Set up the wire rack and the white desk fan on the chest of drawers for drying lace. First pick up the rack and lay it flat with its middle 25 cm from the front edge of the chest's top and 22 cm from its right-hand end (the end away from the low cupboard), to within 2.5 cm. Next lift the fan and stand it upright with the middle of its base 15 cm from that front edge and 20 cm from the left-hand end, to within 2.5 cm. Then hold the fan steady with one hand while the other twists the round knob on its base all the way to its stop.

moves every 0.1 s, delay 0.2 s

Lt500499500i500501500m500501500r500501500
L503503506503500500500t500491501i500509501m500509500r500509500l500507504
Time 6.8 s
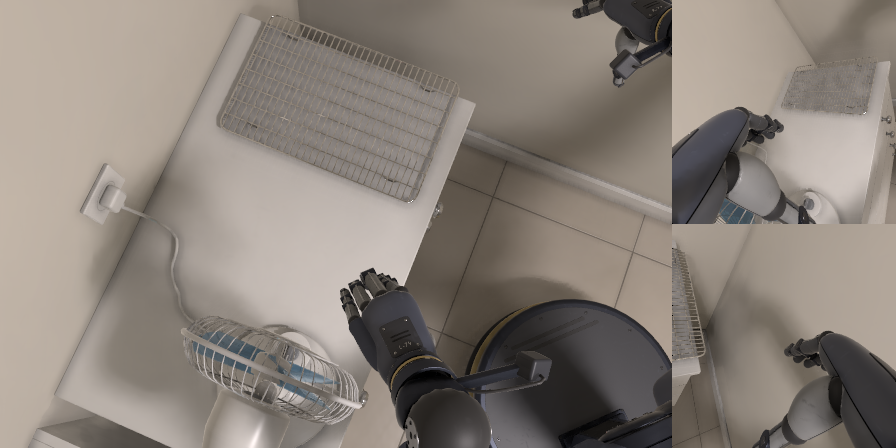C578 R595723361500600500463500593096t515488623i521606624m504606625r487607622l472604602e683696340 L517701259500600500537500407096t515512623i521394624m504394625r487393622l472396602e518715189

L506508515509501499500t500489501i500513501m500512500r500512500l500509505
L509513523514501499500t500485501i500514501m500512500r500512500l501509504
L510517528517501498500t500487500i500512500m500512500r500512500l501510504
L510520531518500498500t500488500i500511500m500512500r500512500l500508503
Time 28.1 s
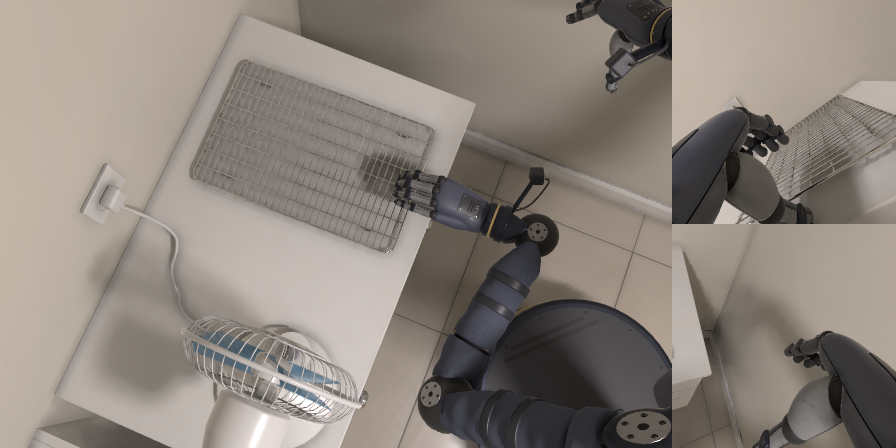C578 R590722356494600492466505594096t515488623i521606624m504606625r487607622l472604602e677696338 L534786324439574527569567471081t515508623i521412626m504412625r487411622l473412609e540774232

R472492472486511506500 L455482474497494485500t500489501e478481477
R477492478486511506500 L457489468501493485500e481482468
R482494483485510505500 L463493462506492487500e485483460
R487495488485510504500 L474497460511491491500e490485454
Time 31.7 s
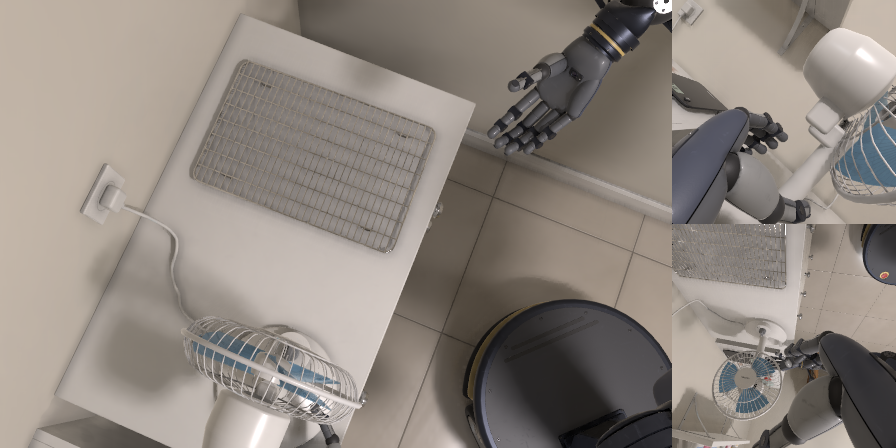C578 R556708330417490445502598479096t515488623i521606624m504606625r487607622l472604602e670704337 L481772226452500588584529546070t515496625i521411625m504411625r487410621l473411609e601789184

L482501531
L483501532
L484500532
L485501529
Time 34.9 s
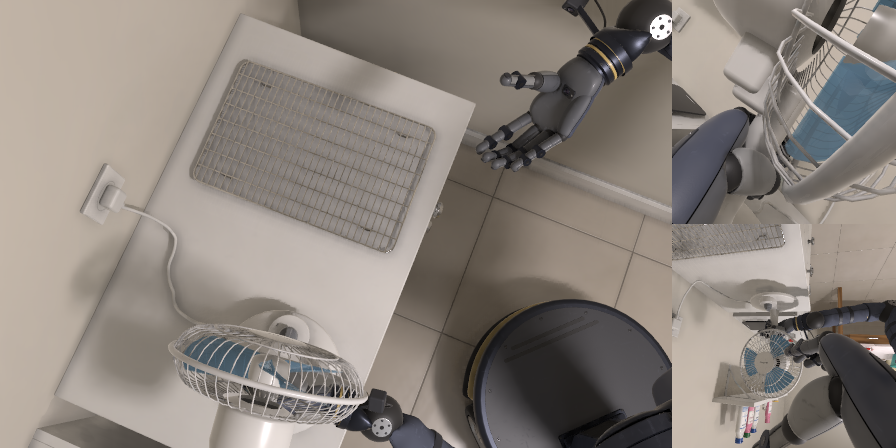C578 R551706327410469470490583445096t515488623i521606624m504606625r487607622l472604602e675715339 L466761253435503576573530561000t521437613i524433624m506471587r492473587l481470592e578789189

R500499493485507502500 L502502505498487499500m500500494r499504490l504503495
R499500492484507502500 L502507504498490499500e503506521
R498500492484507502500 L502511503498494498500e499501504
R499501492484507501500 L502513501m500500494l504502496e499499495
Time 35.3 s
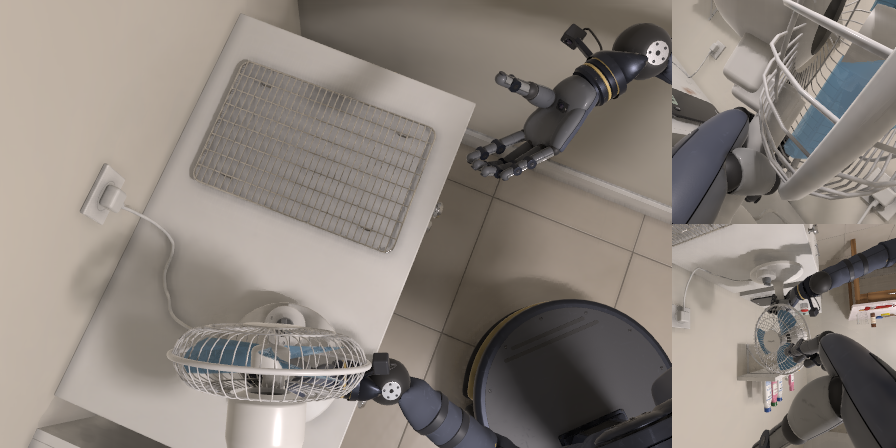C578 R549706325408462489481567429096t515488623i521606624m504606625r487607622l472604602e677720340 L466762254420503560558530576000t521437612i524433624m505471584r491475583l481472590e582794203

R500501492484507500500 L501513499l505503495e501499496
R501502492484507500500 L502512500497500497500l506503494e502500498
R501503491484506500500 L502507500m500500495l506503494e501500498
R501506490483505499500 Lm500500495l506503494e500500497
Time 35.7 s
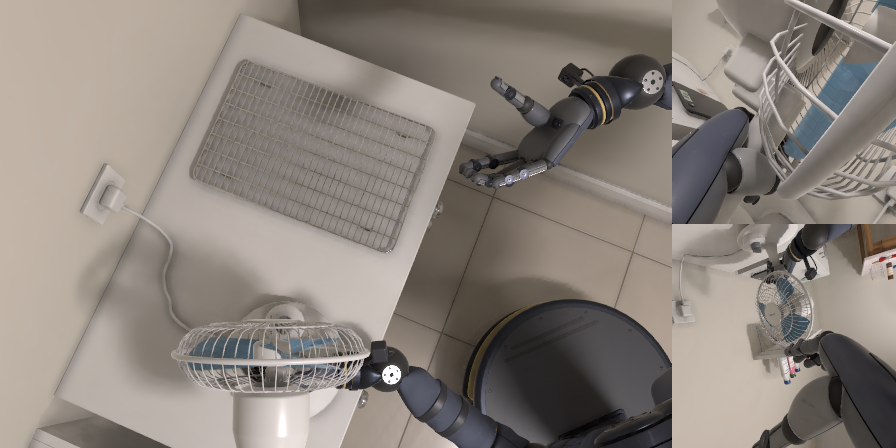C578 R547707322408461509472548417096t515488623i521606624m504606625r487607622l472604602e677724339 L465769255418503557555530577000t521437612i524433624m505470582r491476581l482473588e583794204

R502509489483504498500 L502501498e500499496
R504511489483503497500 Le500499496
R505513489483501496500
R506514489484500495500
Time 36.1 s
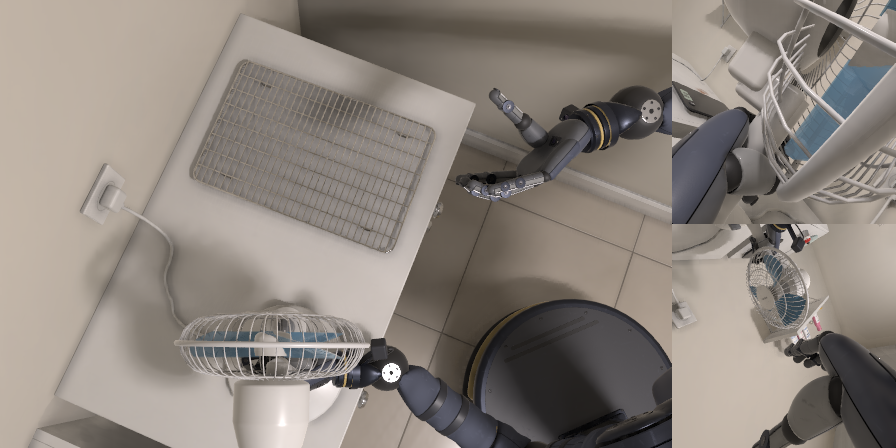C578 R547710319409468525466526410096t515488623i521606624m504606625r487607622l472604602e678727339 L465770255418504557555532577000t521437612i524433624m505470581r491476580l482473587e583794204

R505512490487501496500
R504508492490501497500
R503505495
hold
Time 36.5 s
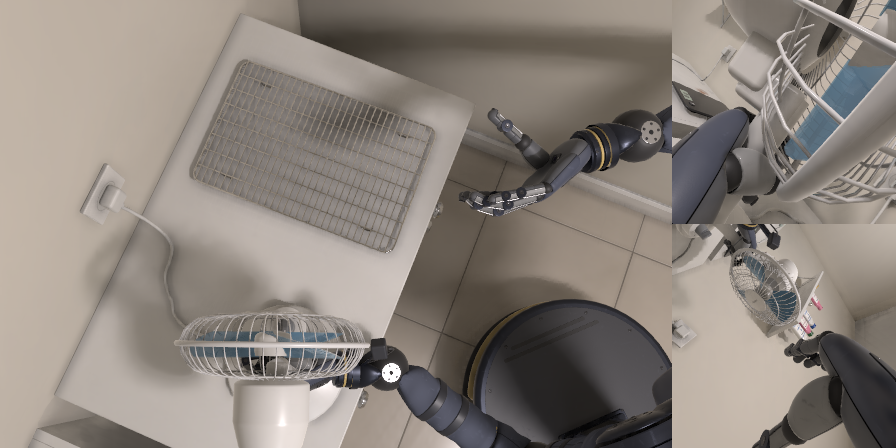C578 R549717316408480532466508406096t515488623i521606624m504606625r487607622l472604602e679730339 L465770256418504557555532577000t521437612i524433624m505470581r491476579l482473587e583794204

R502499499500500500500
hold
Lt498506504i500497499m501496509r500496509l502495506
R501499500 Lt496523509i500489501r500496510l500493508
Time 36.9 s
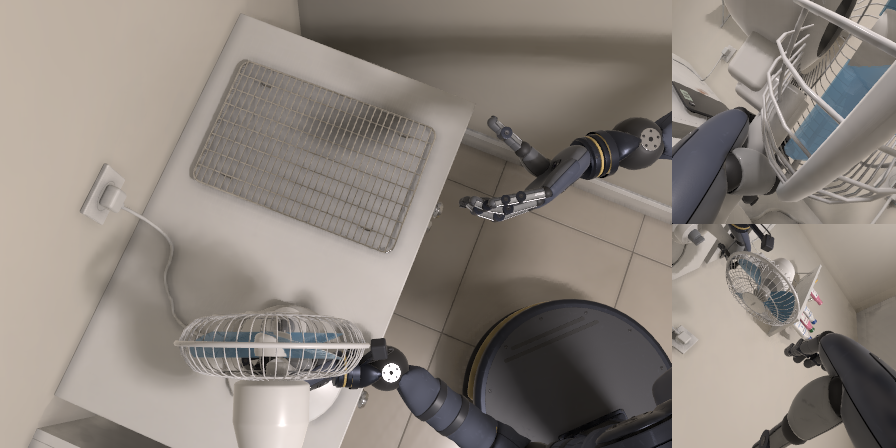C578 R549718315407482533466505406096t515488623i521606624m504606625r487607622l472604602e679730339 L465770256418504557555532577000t521437612i524433624m505470581r491476579l482473587e583794204

Lt496523509i500487501m501496509r499495510l500493508
Lt495528510i500487501m500495509r498494509l500492507
L502503499501500500500t495530507i501487500m500494509r498494509l500491507
Lt496530504i501487499m500494509r499493509l501490506
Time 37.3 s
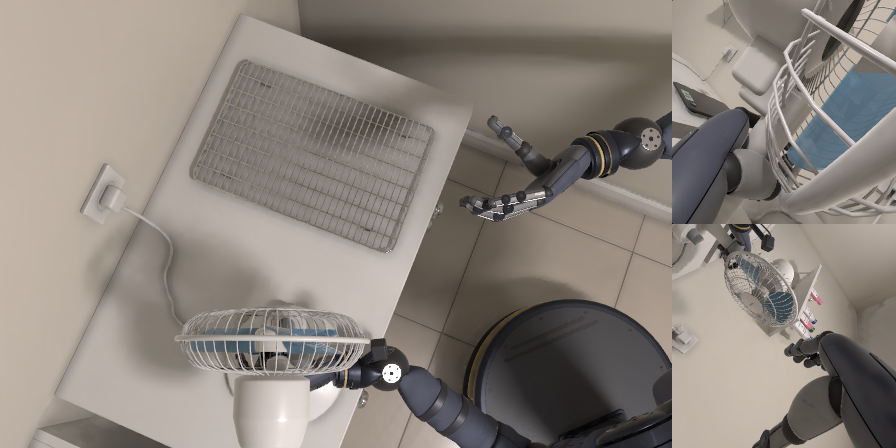C578 R549718315407482533466506406096t515488623i521606624m504606625r487607622l472604602e679730339 L465770255418505557555531577000t519454620i524421625m506468588r491472590l480467596e583794204

Lt497529501i501489500m500493509r500492509l501490505
R500500500 L500503500t495526498i499495501m500493509r500492508l501489505
Lt495515498i497499501m499492508r500491508l501489504
Lt496505499i497498501m499492508r500491507l501489504
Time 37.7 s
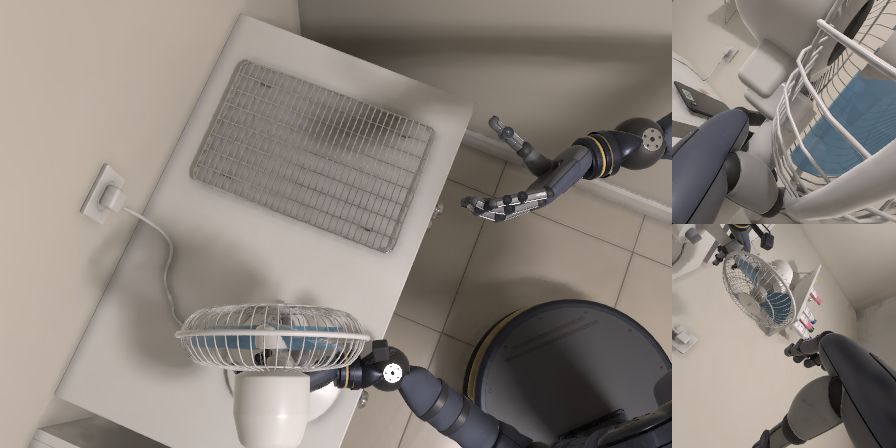C578 R549718315407481533466506406096t515488623i521606624m504606625r487607622l472604602e679730339 L466770255418504557555531577042t514490626i525406624m506460600r490462602l478455603e583794204

Li498498500m498491507r500490507l501489503
Lm499490507r500490506l500488502
Li499500500m500490507r500489506l500488502
Lm501489506r500489505l499488501
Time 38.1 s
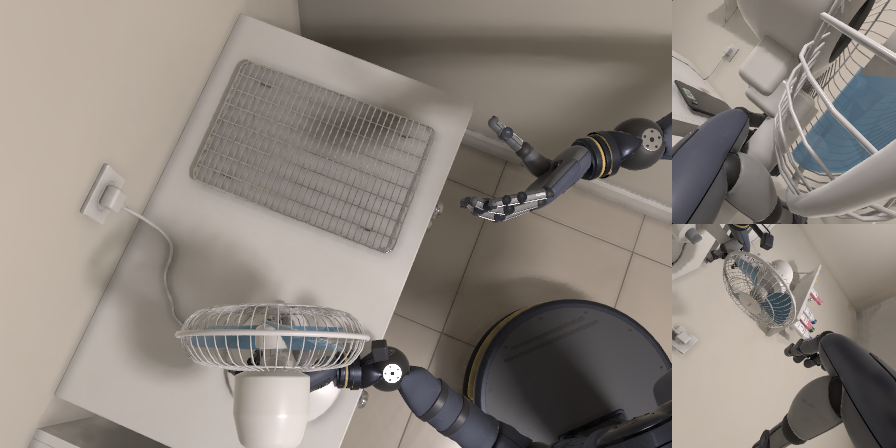C578 R549718315407482533466506406096t515488623i521606624m504606625r487607622l472604602e679730339 L466771255418504557555531577058t509500624i522404625m504449610r489451611l478441609e583794204

Lm501489506r499488505l499488501
Lm500488505r499488504l499488500
L500500499m500488504r499488503l499488499
Lm500488504r500487503l498488498
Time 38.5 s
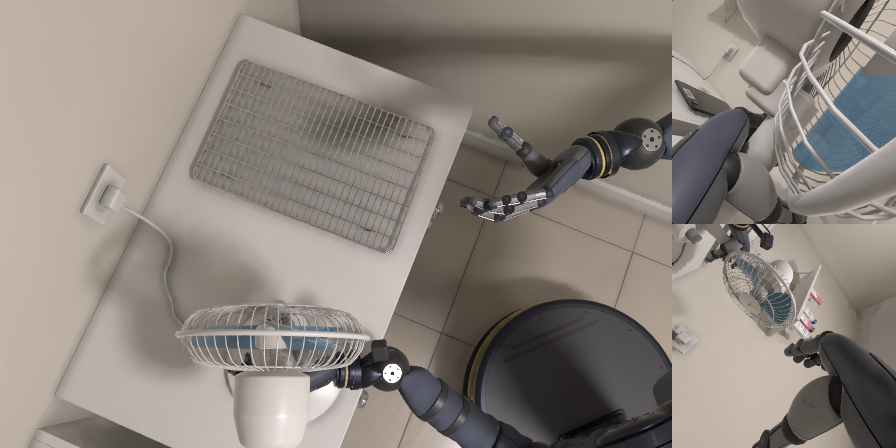C578 R549718315407482533466506406096t515488623i521606624m504606625r487607622l472604602e679730339 L466771255418505557555531577065t509499624i521404625m505435619r489436618l476426610e583794204

Lm500487503r500487502l499491499
L500500500m500487502r499487501
Lm499487502r499487500l500496499
Lm499489501r499487500l499495498
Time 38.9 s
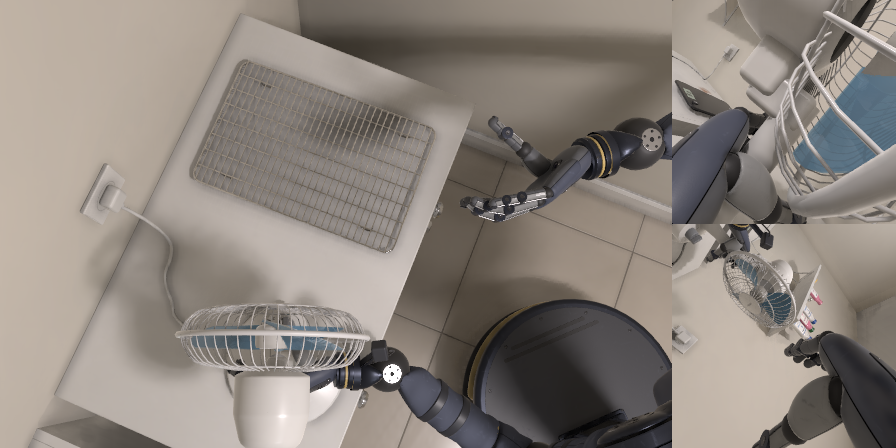C578 R549718315407482533466506406096t515488623i521606624m504606625r487607622l472604602e679730339 L466771255418505557555531577073t509499624i521404625m505419624r489419622l474412609e583794204

Lm500491501r500490500l499495499
Lm500495500l499498500
Ll500499500
Ll499497499
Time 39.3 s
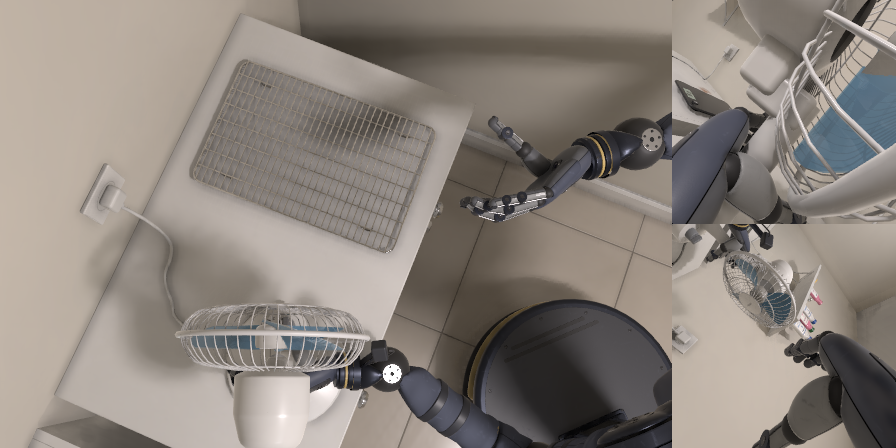C578 R549718315407482533466506406096t515488623i521606624m504606625r487607622l472604602e679730339 L466771255418505557555531577079t509499624i521404625m504405625r488405622l473406607e583794204

hold
Ll499497499
hold
hold
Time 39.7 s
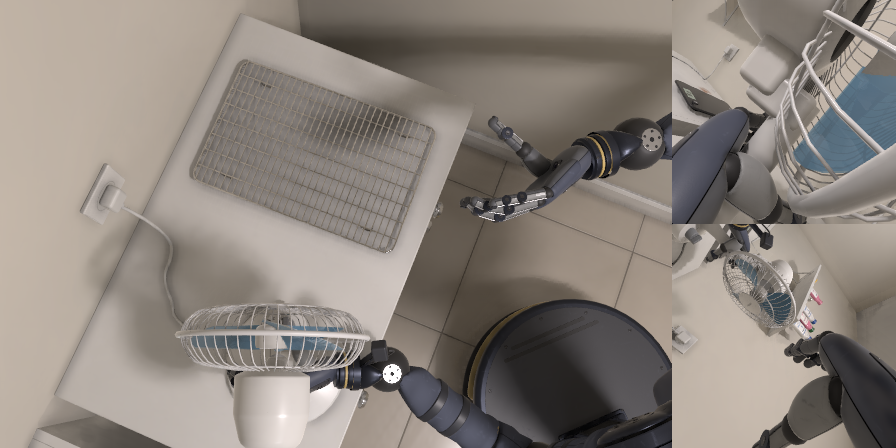C578 R549718315407482533466506406096t515488623i521606624m504606625r487607622l472604602e679730339 L466771255418505557555531577080t509499624i521404625m504404625r488404622l472403606e583794204

hold
L509501494500501499500e506499489
L518501488500502498500e515498480
L526502483499503497500e523496474
L530502480499503497500e528493471
L532502479499503497500
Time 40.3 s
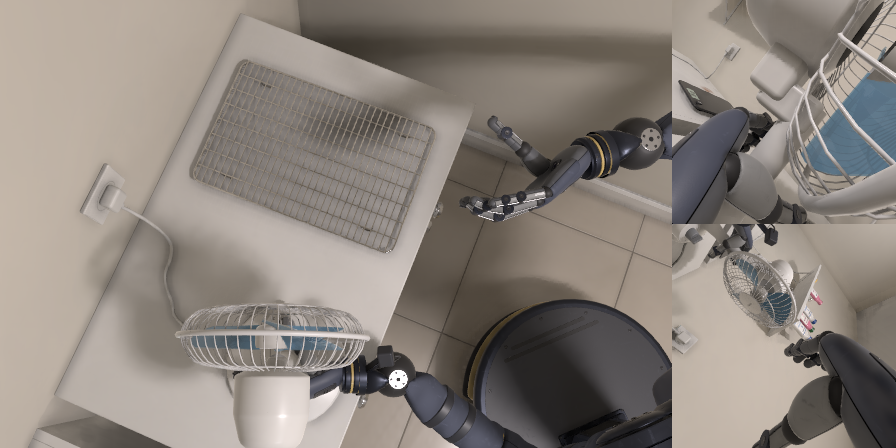C578 R549718315407482533466506406096t515488623i521606624m504606625r487607622l472604602e679730339 L471772252419506558558530576080t509499624i521404625m504404625r488404622l472403606e589793197

L530502480499504498500
L524502484499503498500
L518501489499502498500
L509501494
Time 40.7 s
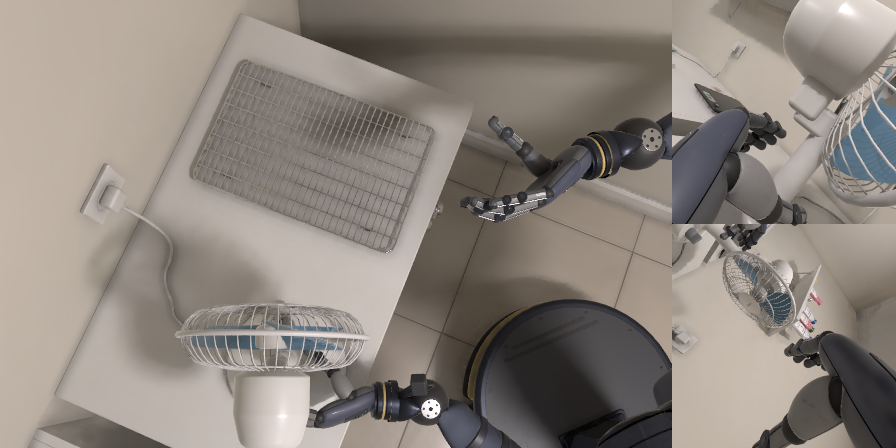C578 R549717315407481533466506406096t515488623i521606624m504606625r487607622l472604602e679730339 L484773243423511562563529573080t509499624i521404625m504404625r488404622l472403606e602789185

L503501498
hold
hold
hold
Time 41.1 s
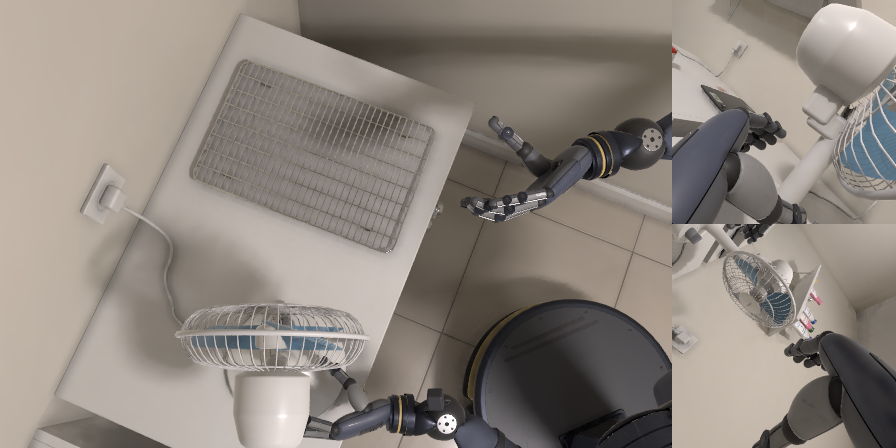C578 R549718315407482533466506406096t515488623i521606624m504606625r487607622l472604602e679730339 L488773241423513563564528572080t509499624i521404625m504404625r488404622l472403606e604788183

hold
Li500499500m500501500
Lt502503500i499497500m500512499r500507500l500501501
Lt503508500i496494500m501539482r500531492l502520504
L500499500t505511499i495492499m501546464r501551470l506548493
Lt505510498i496494498m502536458r502544452l507555467
Lm501515471r502524455l504534453
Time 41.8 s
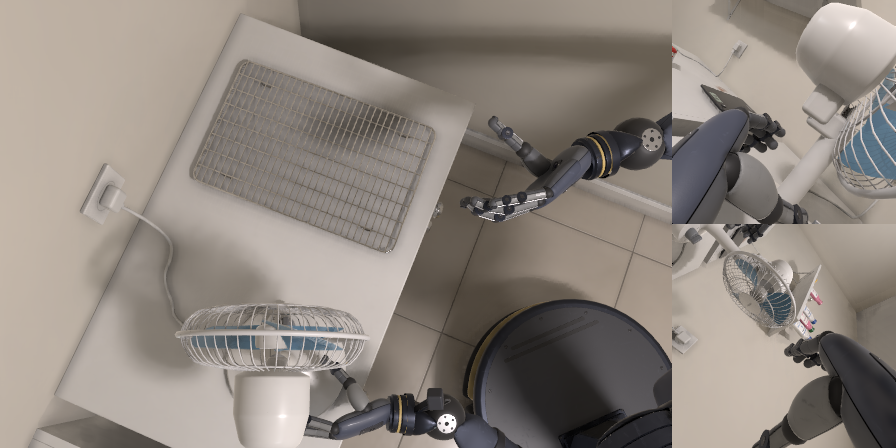C578 R549717315407482533466506406096t515488623i521606624m504606625r487607622l472604602e679730339 L488773241423513563564528572075t511505624i519398625m505432616r488425618l473416610e604788183

Lr501506478l501510464
Lt500501500m500502493l500499483
Lm500500495r500500498l501500497
Lr500500498l501500498
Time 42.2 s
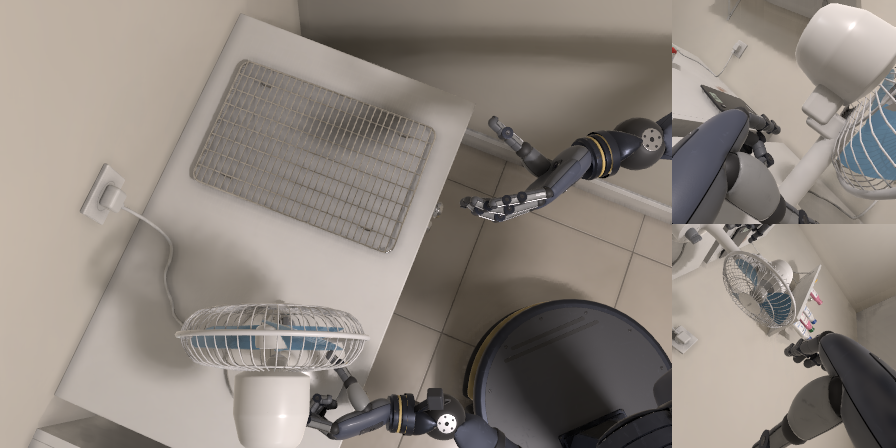C578 R549717315407482533466506406096t515488623i521606624m504606625r487607622l472604602e679730339 L487773241423513563564528572072t515512623i516394624m506457579r490460570l478462564e604788183

Lt500493502i499506502r500500496l500499498
L503501503496500500500t500488502i499517502e498498494
L507502506491500499500t500489501i499517501e496495489
L510503508486500498500t500489500i500512500e489491480
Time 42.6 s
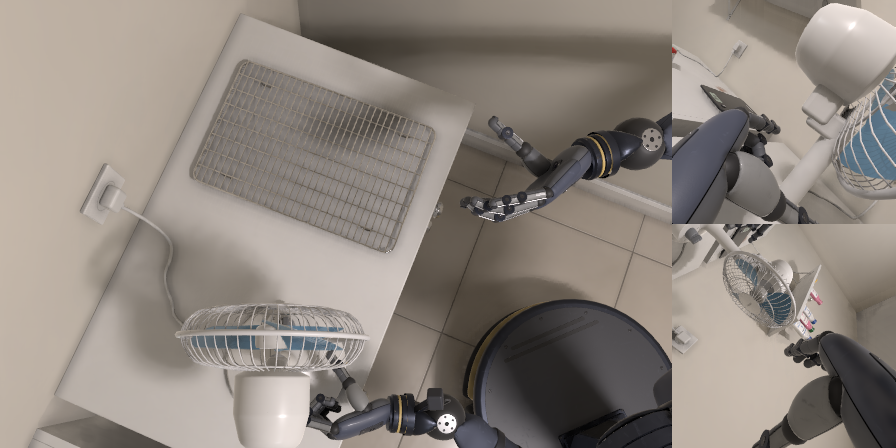C578 R549718315407482533466506406096t515488623i521606624m504606625r487607622l472604602e679730339 L488773241423513563564529572068t515509624i515397625m506456574r490460568l479461560e604788182

L512503511483500497500t500490500i500510500e480487473
L512504512482500497500t500489500i500511500e480488477
L512504512482500497500t500489500i500504500e486492488
L512504512481500497500t500491500i500504500
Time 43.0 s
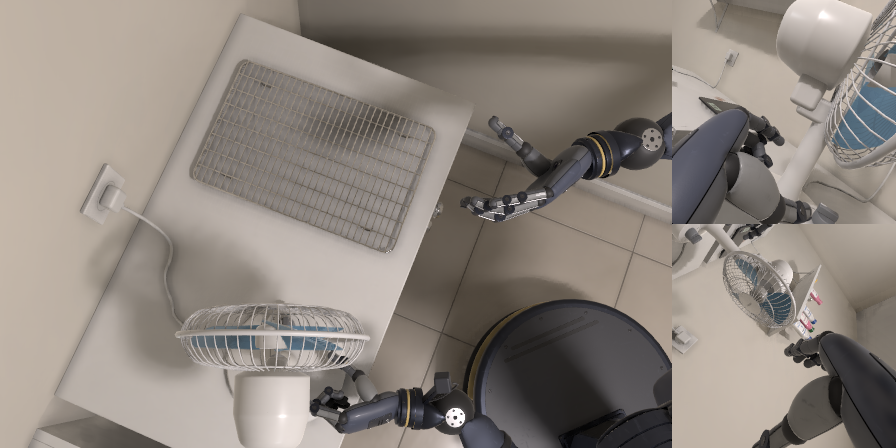C578 R549717315407481533466506406096t515488623i521606624m504606625r487607622l472604602e679730339 L492775245424528558565542564043t515495625i515416626m506456574r490460566l478461560e597783173

L513504513481501497500t501495499i501507499m500500499r500500499l500500499
L513504513482501497500t500501500i500502500m501500500l500501500
L511504512482500497500t500499500i500503500
L510504513482500497500i500498500l501500500e485504506
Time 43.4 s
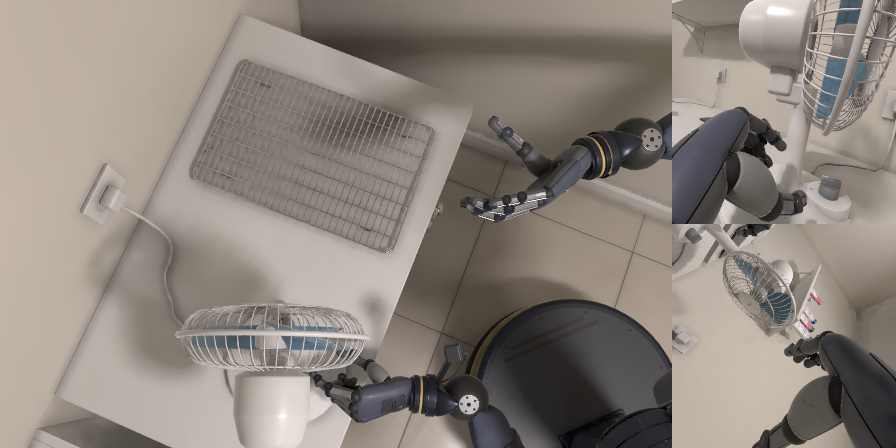C578 R549717315407481533466506406096t515488623i521606624m504606625r487607622l472604602e679730339 L498778249426547548567555550029t515485624i515425625m506457574r490460566l478461559e594782172

L509504514482500497500i500499500m499500500e483505508
L507504515482499497500m499500500e484507513
L506503516482499496500e484508518
L505503516481498496500e484509521
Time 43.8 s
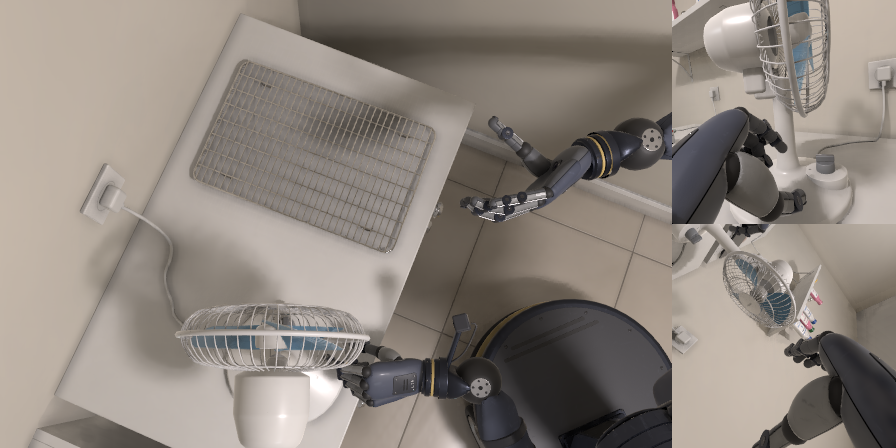C578 R549718315407482533466506406096t515488623i521606624m504606625r487607622l472604602e679730339 L502780254428561533569564534030t515484625i515423625m506457574r490460566l479461559e587785176

L504502516482498496500e483510524
L502503517482498496500
L500503518482498496500
L499502518482498496500
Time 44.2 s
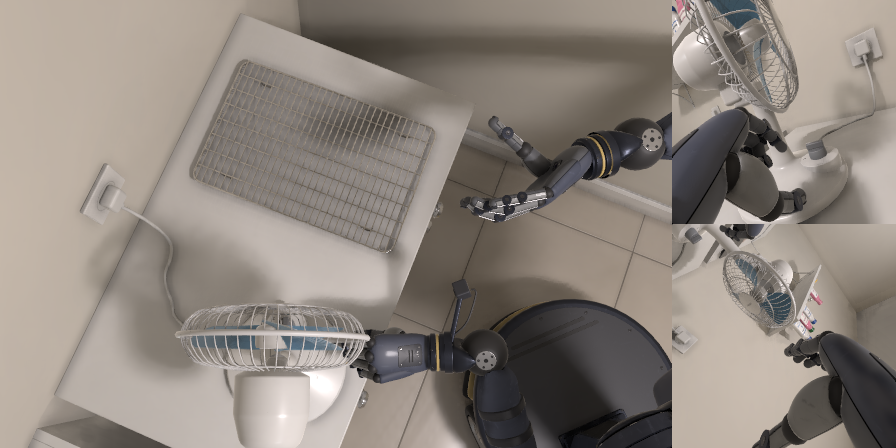C578 R549718315407482533466506406096t515488623i521606624m504606625r487607622l472604602e679730339 L504782261431571513572567518030t515484625i515423625m506457574r490460566l479461559e580789187

L498502518482497495500
L496502519482497495500
L495502520483497495500
L494502520483496496500e482500536
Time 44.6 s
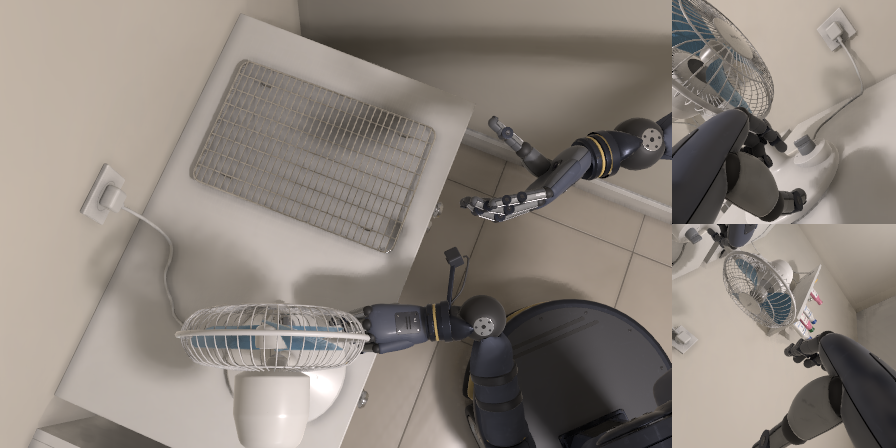C578 R549717315407482533466506406096t515488623i521606624m504606625r487607622l472604602e679730339 L504783268435576490576565503030t515484625i515423625m506457574r490460566l479461559e574792202

L493501520483496496500
L491501520483496495500
L490502519483495494500
L489502518483495494500e493495538
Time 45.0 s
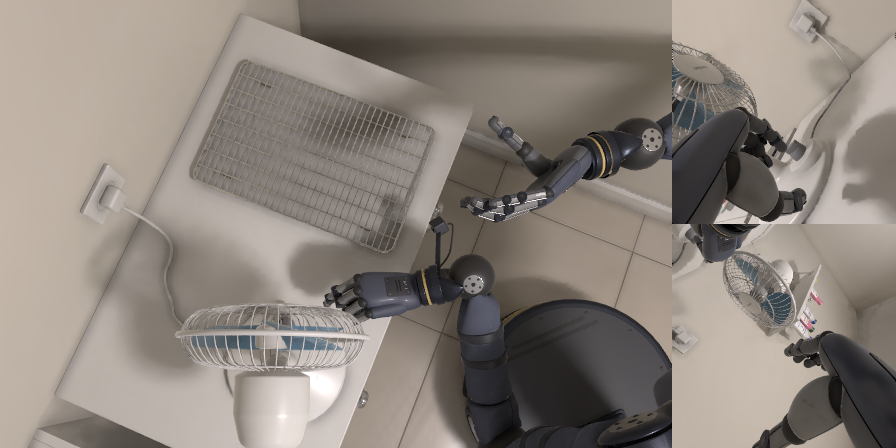C578 R549717315407482533466506406096t515488623i521606624m504606625r487607622l472604602e679730339 L501784275441574466580560491030t515484625i515423625m506457574r490460566l479461559e567792218

L488501516484495493500e500495539
L487501514485494492500e502494540
L487501512486493492500e497491537
L485501508486492491500e491487532
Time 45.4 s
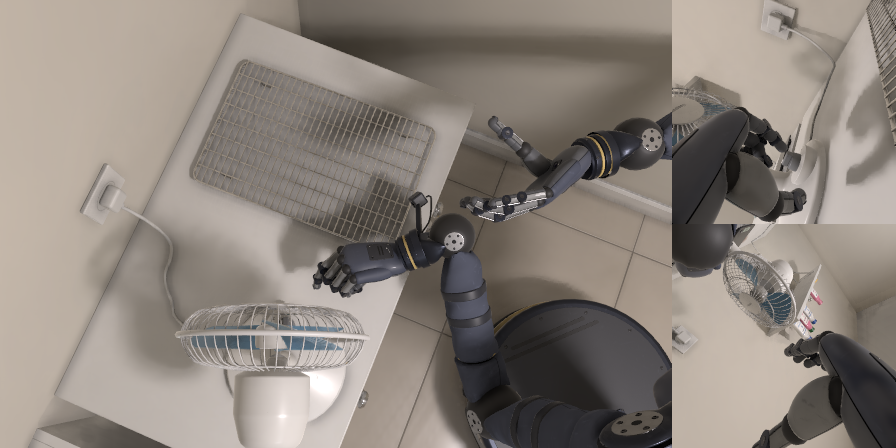C578 R549718315407482533466506406096t515488623i521606624m504606625r487607622l472604602e679730339 L497785282452568444586548484030t515484625i515423625m506457574r490460566l479461559e566789235

L483501504487491491500e491485531
L481500500490490490500e494485531
L481500497492490488500e491483529
L480499493494489488500e487481525
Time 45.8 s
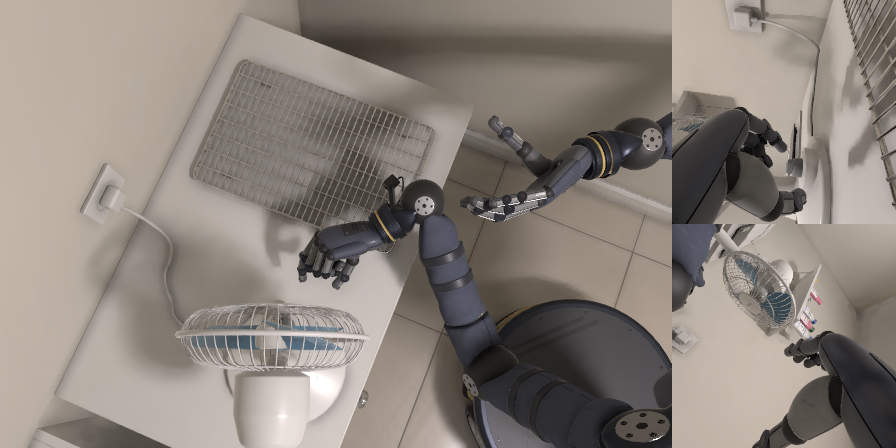C578 R549718315407482533466506406096t515488623i521606624m504606625r487607622l472604602e679730339 L490785284469559425594533488030t515484625i515423625m506457574r490460566l479461559e563783250

L479499488495488488500e487479524
L479500486496487488500e484476522
L479500487496487488500e479473519
L482499488497489490500e478474514
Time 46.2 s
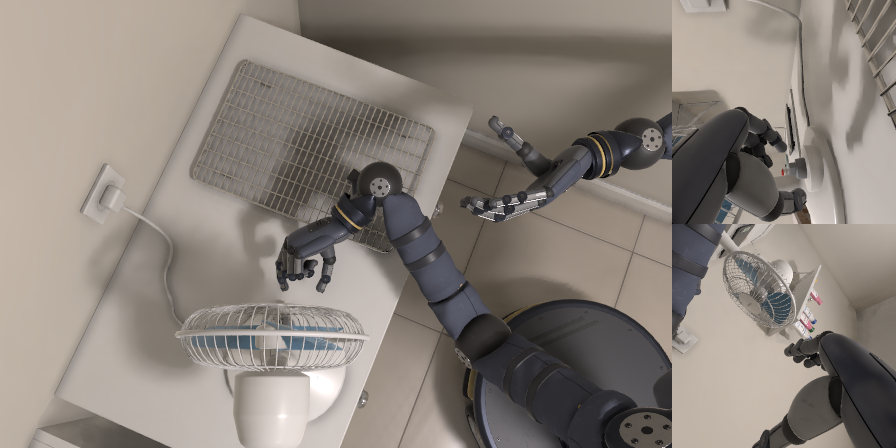C578 R549717315407482533466506406096t515488623i521606624m504606625r487607622l472604602e679730339 L482785280494555417599514503030t515484625i515423625m506457574r490460566l479461559e557774260

L486499490498492492500
L492499494499495495500
hold
L500499500500500500500
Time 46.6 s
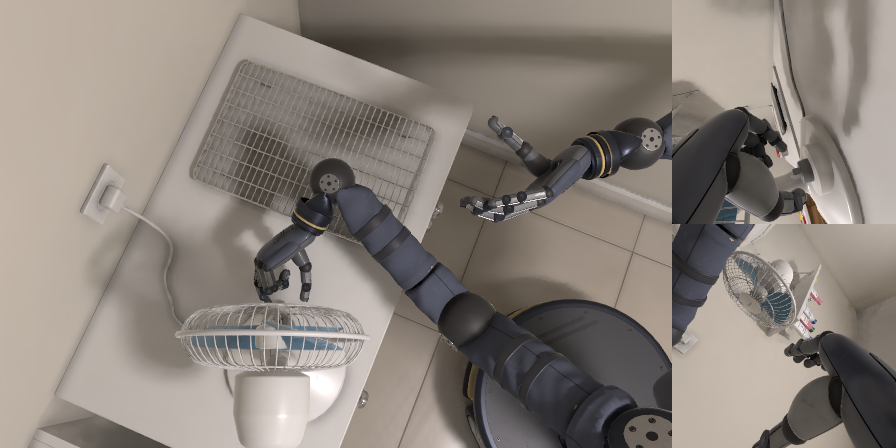C578 R549718315407482533466506406096t515488623i521606624m504606625r487607622l472604602e679730339 L476784276515550415598501518030t515484625i515423625m506457574r490460566l479461559e549764265

hold
L500500500
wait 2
L499500501
hold
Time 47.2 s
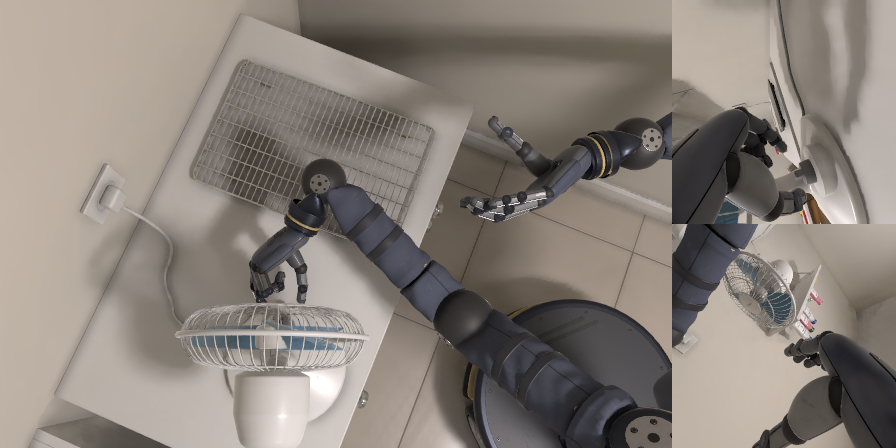C578 R549718315407482533466506406096t515488623i521606624m504606625r487607622l472604602e679730339 L476784275516550415598500518030t515484625i515423625m506457574r490460566l479461559e549764265

hold
hold
Ri501507497m500512497r499513495l497505497
Ri502506498m500514496r498513495l496504498
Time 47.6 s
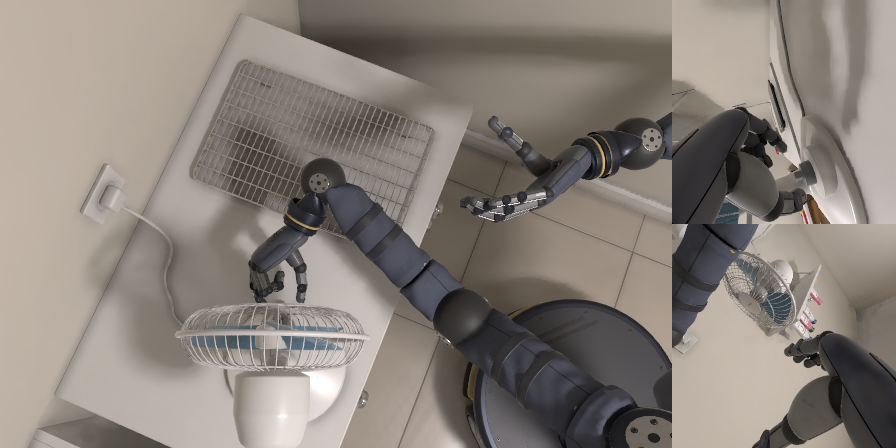C578 R549718315407482533466506406096t515488623i521606624m504606625r487607622l472604602e679730339 L475784276516550415598500518030t515484625i515423625m506457574r490460566l479461559e549763265

Ri502506498m500514496r498513494l497504498
Ri501506497m500513494r498513493l498504497
Ri501505497m500511495r499512492l499504497
Ri500506497m500508496r499510494
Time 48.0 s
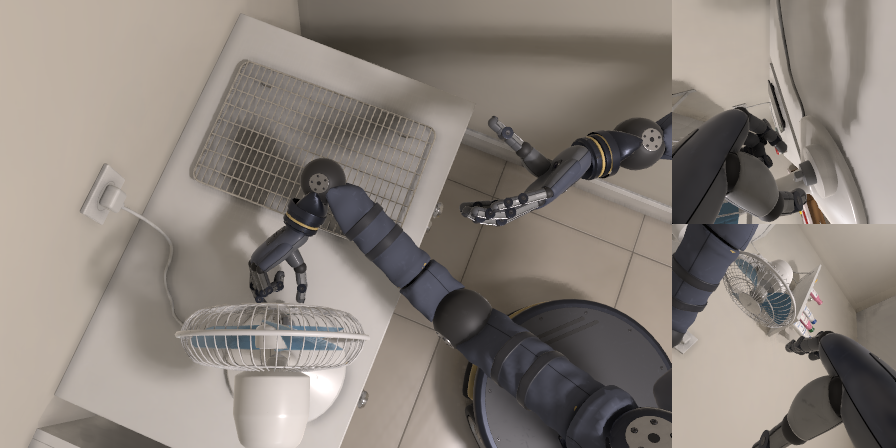C578 R549718315407482533466506406096t515488623i523612622m504623620r485623615l468609600e679730339 L475784276516550415598500518030t515484625i515423625m506457574r490460566l479461559e549763265

Rm500505499r499506496l499504497
Ri500506497m500504499l499504497
Ri501505497m500503499l499504497
Ri501505497m500504498l499503497
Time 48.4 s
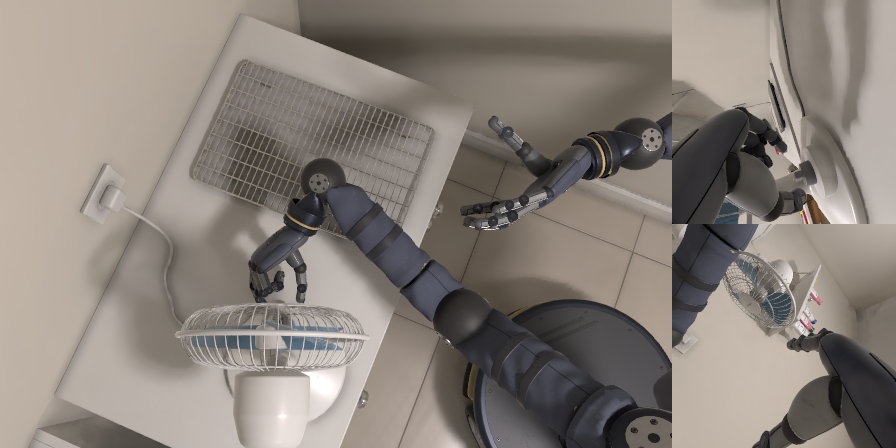C578 R549718315407482533466506406096t515488623i523616620m504633617r484634608l467613596e679730339 L475784276516550415598500518030t515484625i515423625m506457574r490460566l479461559e549763265

Ri501505497m500504499l499503497
Rm500503499
R499501498i500505497m500503499 L501501499t500499500
R494505490498499499500i500505497 L502504494t500495499i500505499m500500499
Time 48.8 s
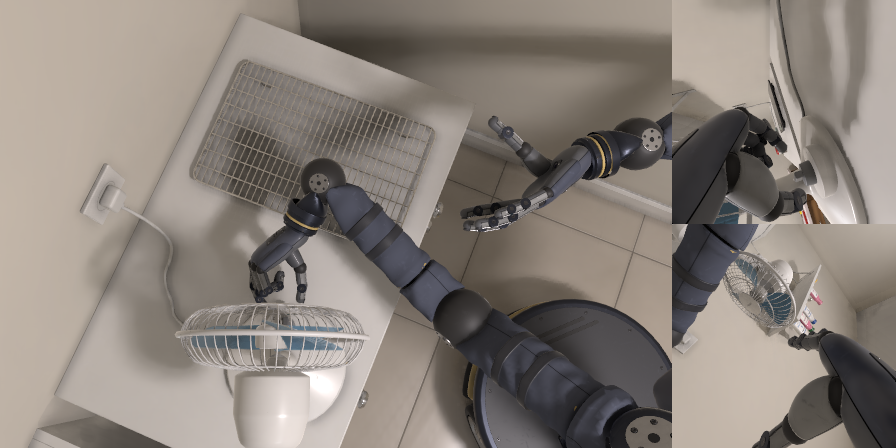C578 R549718315407482533466506406096t515488623i524620617m504638615r484634608l466617592e679730339 L475784276516550415598500518030t515484625i515423625m506457574r490460566l479461559e549763265

R486509479496499498500i500505496 L502507488t500498500i500502500m501500500
R479514469494499496500i500505496 L502509485t500495500i500505500m500500499
R475517462493498495500i500505496 L502509484t500501500i500499500m500500501e507514491
R475518460493498496500 L502509485t500501500i500499500e510513494
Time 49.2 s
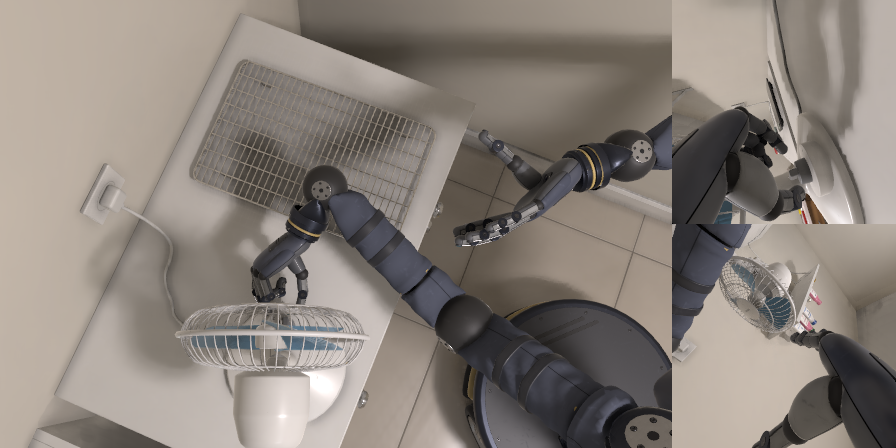C578 R543721307406486532467501406096t515488623i524624615m504640614r484634608l466618592e672731337 L476787272516550415598500518025t515481624i515426625m506457574r490460566l479461559e550768262

R476519460493498496500 L503508487e509511494
R477519460494498496500i501505496 L502504492
R478518461495498496500
R481514468495499496500i501505496 L500500500
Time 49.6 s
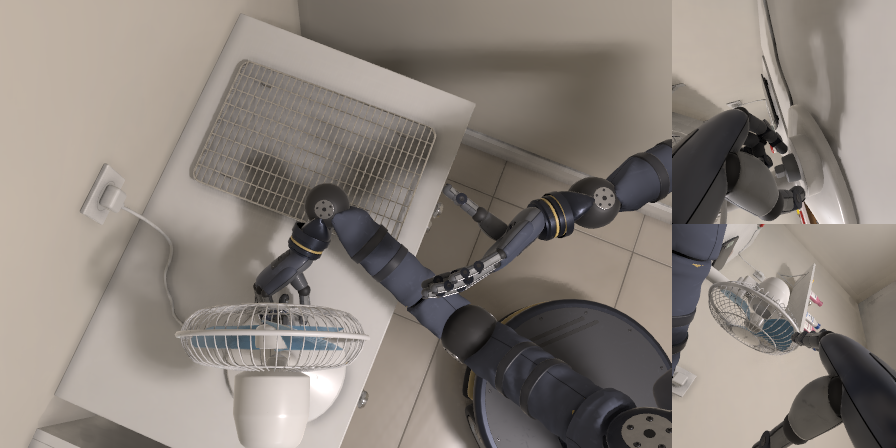C578 R532730289405495530470494405096t515488623i524626614m504640614r484634608l466618592e658734329 L477790266516550415598500518026t515482624i515425625m506457575r490460566l479461559e553772259

R484509478
R487506486498500499500i500505496
R488504490498500499500i500505496
R487501494
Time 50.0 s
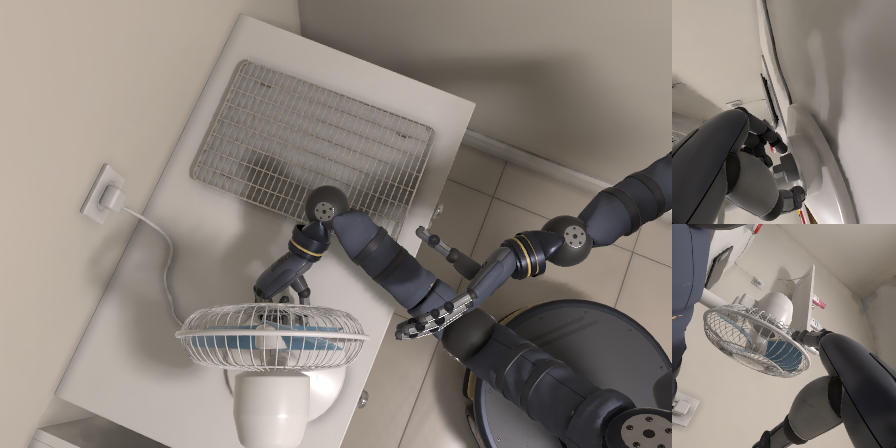C578 R525735279405500530470490405096t515488623i524628612m504640614r484634608l466618592e649737322 L477790266516550415598500518026t515482624i515425625m506457575r490460566l479461559e553772259

R486500496i501505496
R485500497500501500500i501505496
R486500498
R492499499499501500500i500501499
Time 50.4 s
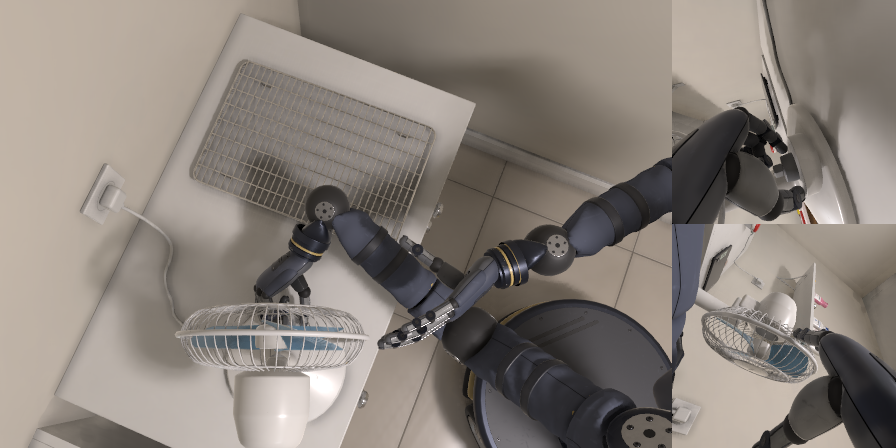C578 R518735277405501531470489405096t515488623i525633609m504640614r484634608l466618592e644737318 L477790266516550415598500518026t515482624i515425625m506457575r490460566l479461559e553772259

hold
Ri500499501m501500500
Rm501499500
Ri499493505m500493504r501493505l501497503
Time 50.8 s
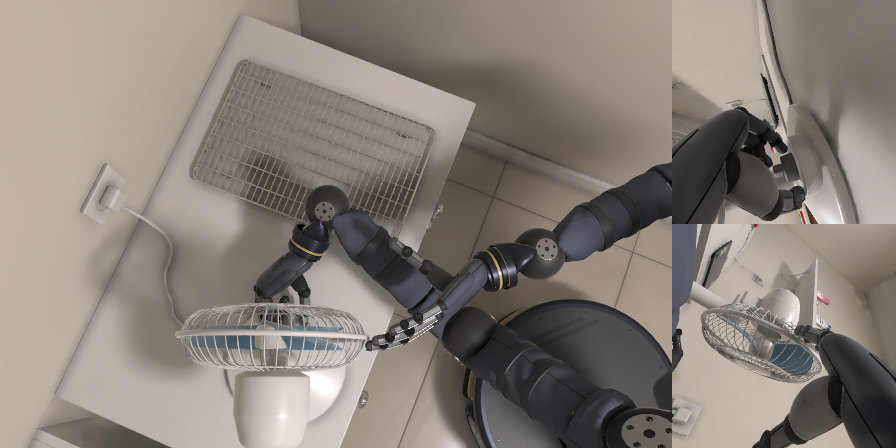C578 R516735276405501531469488406096t515488623i525634608m504640614r484634608l466618592e643737316 L477790266516550415598500518026t515482624i515425625m506457575r490460566l479461559e553772259

Ri499493505
Rm500489506l501498502
Ri499496503m500487507
Ri499495504m500487507
